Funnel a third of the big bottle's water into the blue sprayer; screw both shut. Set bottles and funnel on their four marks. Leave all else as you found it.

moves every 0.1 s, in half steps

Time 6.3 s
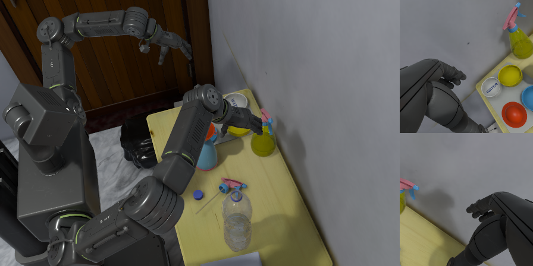C554 R505742426500600500598500522081t513490603i518589604m503590605r489590602l476588586e457696348 L455756513500600500402500478081t513510603i518411604m503410605r489410602l476412586e360729521

R498498498 L498498498
R498492498 L498492498
R498480498e500484502 L498480498e502482500
R498462496e500466502 L496460498e500464500
R498446496e500452502 L496444496e500448500
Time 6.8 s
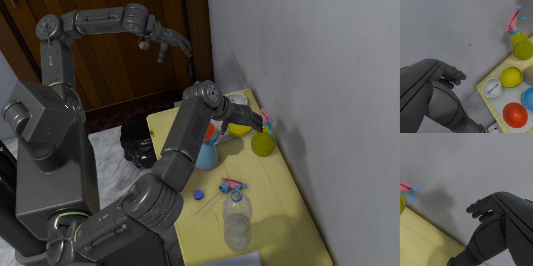C554 R505738426500600500598500522081t513490603i518589604m503590605r489590602l476588586e457693348 L455752513500600500402500478081t513510603i518411604m503410605r489410602l476412586e360726521

R498440496e500448502 L496438496e502444500
R498444498e502450502 L498444496e502446500
R498458498e504452502 L498458498e502454502
R498476498
hold
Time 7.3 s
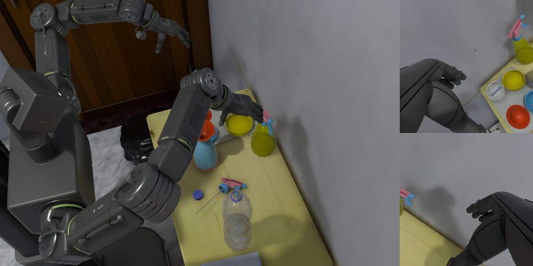C554 R505729426500600500598500522081t513490603i518589604m503590605r489590602l476588586e457682348 L455742513500600500402500478081t513510603i518411604m503410605r489410602l476412586e360716521

hold
hold
hold
B500501500
B501508501
B503519503
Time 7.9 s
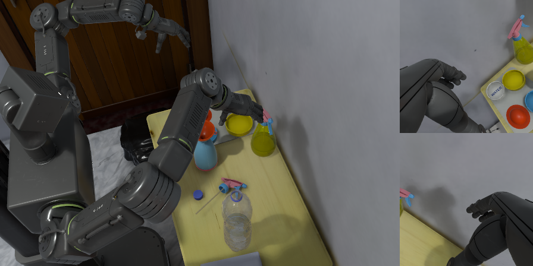C554 R505729426500600500598500522081t513490603i518589604m503590605r489590602l476588586e457682349 L455742513500600500402500478081t513510603i518411604m503410605r489410602l476412586e360716522

B504532504
B505543506
B506550507
B507553507
B507553507
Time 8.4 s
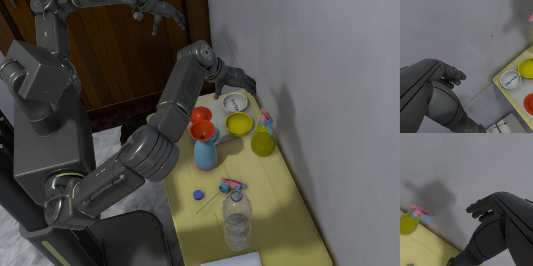C554 R501729453500600499597500524081t513490603i518589604m503590605r489590602l476588586e456682373 L450743538500600499403500476081t513510603i518411604m503410605r489410602l476412586e355716544

B506549506
B505541505
B504531504
B503519503
hold
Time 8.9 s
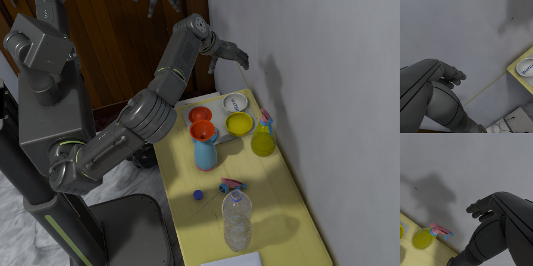C554 R498729475500600499597500526081t513490603i518589604m503590605r489590602l476588586e454682394 L445743560500600499403500474081t513510603i518411604m503410605r489410602l476412586e350715564

hold
hold
hold
R496500506
hold
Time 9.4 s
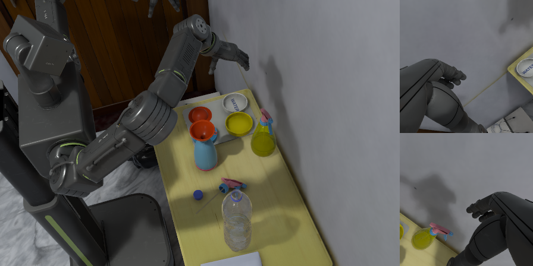C554 R499729474500600500597500526081t513490603i518589604m503590605r489590602l476588586e454682394 L446742559500600500403500474081t513510603i518411604m503410605r489410602l476412586e350716564

hold
hold
hold
hold
hold
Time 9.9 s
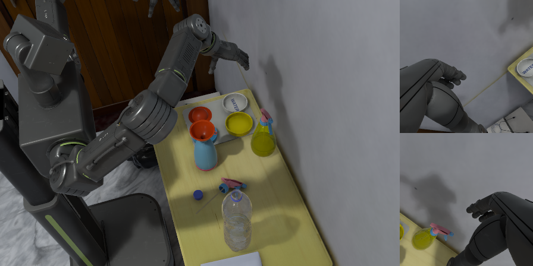C554 R499729474500600500597500526081t513490603i518589604m503590605r489590602l476588586e454682394 L446742559500600500403500474081t513510603i518411604m503410605r489410602l476412586e350716564

hold
Rt500498500i500503499m500501500
Rt500492496i500509495m500506497r500503499l500501499
Rt500485492i500515491m500513492r500510495l499506496
Rt499483488i500516489m500515490r500515490l499512491
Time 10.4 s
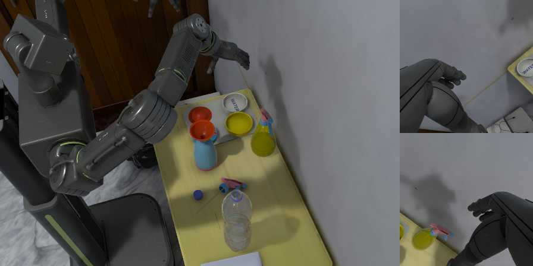C554 R499729474500600500597500526081t512483600i518595602m503595603r489593601l476588586e454682394 L446742559500600500403500474081t513510603i518411604m503410605r489410602l476412586e350716564

Rt498486489i500515488m500515489r500515489l498515487
Rm500510492l498513487
Rt500497497r500508494
Rt502499499
hold
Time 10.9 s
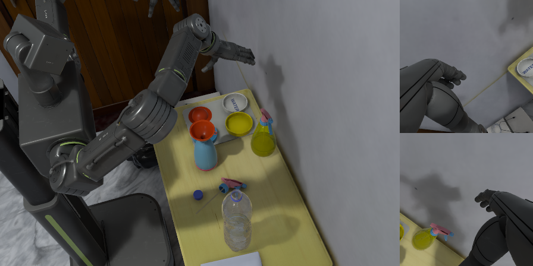C554 R499729474500600500597500526081t512469590i518610590m503610591r489610589l474605570e454682394 L446742559500600500403500474081t513510603i518411604m503410605r489410602l476412586e350716564

Lt500502500i500497499m500499500
Lt500508496i500491495m500494497r500497499l500499499
Lt499514492i500485491m500490494r500490495l499494496
Lt498517489i500484490m500483489r500487492l499491493
Lt500514490i500485489m500487491r500486490l498485486
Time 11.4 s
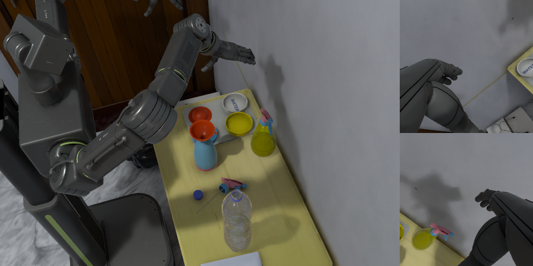C554 R499729474500600500597500526081t513469589i518610590m503610591r489611588l474605570e454682394 L446742559500600500403500474081t511526595i518398598m503398598r489400597l476407582e350716564

Lt500508492i500490491m500491493
Li500497496m500494495r500493494
Li500497496r500495495
Lt501501499i500498497
Ll499497497
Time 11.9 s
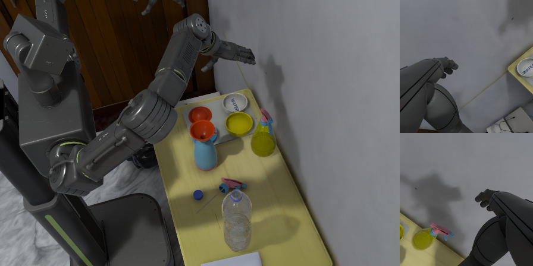C554 R499729474500600500597500526081t513469589i518610590m503610591r489611588l474605570e454682394 L446742559500600500403500474081t512531589i518390590m503389591r489390588l475399574e350716564

R496504496502502502500
R490516496506506512500 Ll499497496
R480536493513512526500 Ll500498497
R466560493520522547500e527532483
R450580490528534565500e533542473
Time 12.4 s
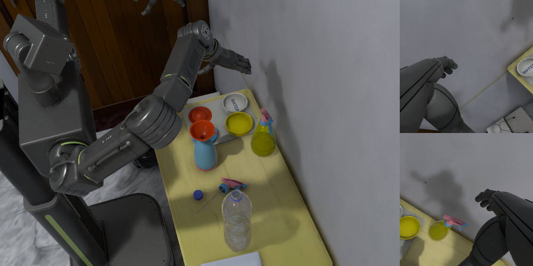C554 R494736474482598509597516518081t513469589i518610590m503610591r489611588l474605570e457685392 L446742559500600500403500474081t513531589i518390590m503389591r489389587l475397572e350716564

R432594488533548585500e539556465 Ll499498497
R416598485532562603500e546572456
R400592485530576623500e548586446
R393580482521588641500e546600438
R391562478511598656500e540612429
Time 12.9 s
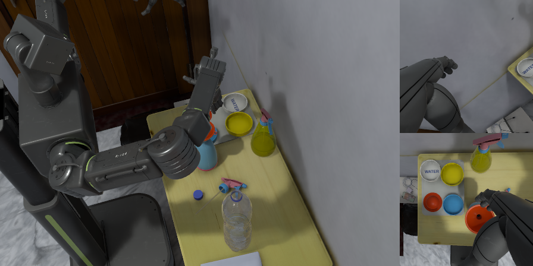C554 R473754473432550554552584486081t513469589i518610590m503611591r489611588l474605570e466700382 L446742559500600500403500474081t513531589i518390590m503389591r489389587l475397572e350716564

R397542474496602672500e531622423
R413524469479604687500
R433510462463600701500
R460502455451590712500
R484502445444574724500
